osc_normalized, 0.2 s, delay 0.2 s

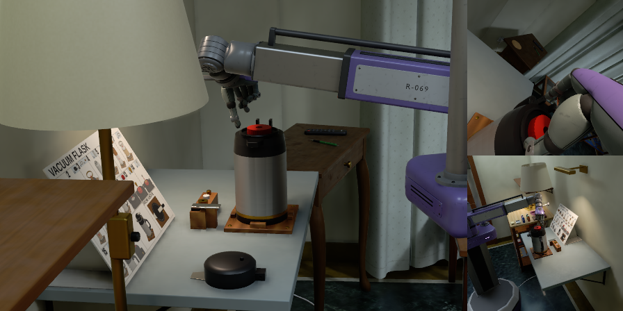R 445 507 281, 11 -23 -97, 87 -45 20, 42, tips 15 6 122, 15 89 122, 6 36 87, -9 31 78, -18 32 70. Base. Camera -1286 804 694, 95 -15 -28, -17 -99 -4

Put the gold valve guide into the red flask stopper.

[0.044, 0.155, -0.069, -0.175, -0.046, 0.258, 0.47, 0.000, 0.012, 0.000, 0.001, -0.039, -0.001, 0.000, 0.000, 0.000, 0.000, 0.000, 0.000, 0.000, 0.000, 0.000, 0.000, 0.000, 0.000]
